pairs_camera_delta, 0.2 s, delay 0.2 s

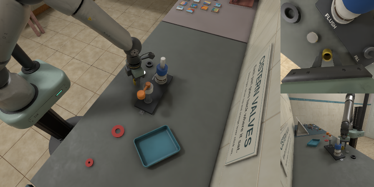R -21 -66 798, 5 55 83, 45 73 -51, 32. Camera 646, -4 -55 -83

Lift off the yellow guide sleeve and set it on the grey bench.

position x=+0 y=+1 z=+0 rotation rx=+0.0 ry=-0.2 rz=+0.0 grip=+20
